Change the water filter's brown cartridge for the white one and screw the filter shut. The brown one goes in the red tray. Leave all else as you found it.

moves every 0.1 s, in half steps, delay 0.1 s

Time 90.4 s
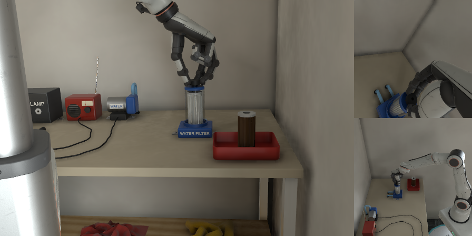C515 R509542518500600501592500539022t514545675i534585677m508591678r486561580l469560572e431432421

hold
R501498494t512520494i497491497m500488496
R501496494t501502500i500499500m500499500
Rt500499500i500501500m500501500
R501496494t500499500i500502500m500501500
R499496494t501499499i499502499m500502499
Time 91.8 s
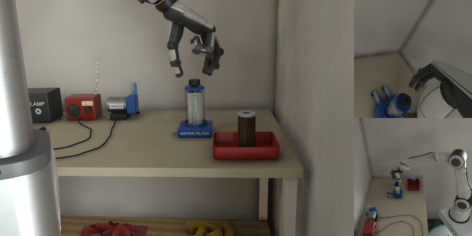C515 R508531516501600501593499537070t520522676i534613678m509613678r486558590l469556582e427430414

R460442441513500492500r500500503l501500502
R459456437513500492500r500499502
R464466444511500492500
R473476461507500495500
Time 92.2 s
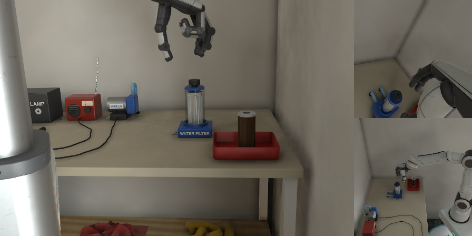C515 R501519505508599511593489536070t521521676i534612678m509612678r486557594l470556584e415427395

R483486476504500497500
R492494489502500500500
hold
hold
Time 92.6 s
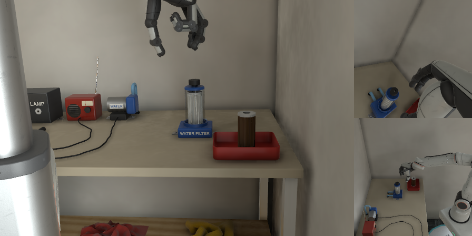C515 R498517500510598515592485536070t521521676i534612678m509612678r486557594l470556585e412427390

hold
hold
hold
hold
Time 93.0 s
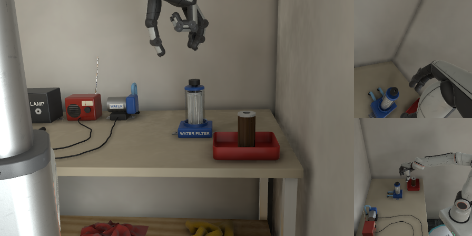C515 R498517500509598515592486536070t521521676i534612678m509612678r486557594l470556585e412427390

R500500500
hold
hold
R500498500
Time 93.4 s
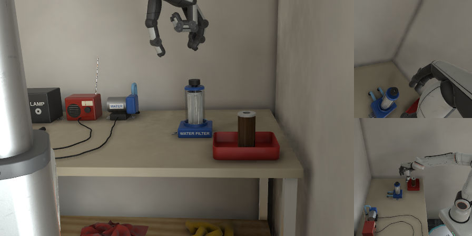C515 R498517500509598515592486536070t521521676i534612678m509612678r486557594l470556585e412427390

hold
hold
hold
hold
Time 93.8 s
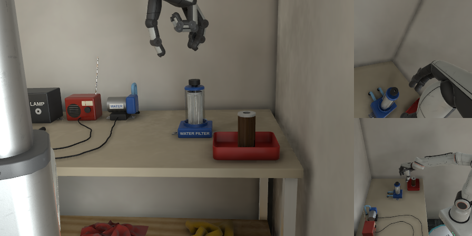C515 R498517500509598515592486536070t521521676i534612678m509612678r486557594l470556585e412427390

done
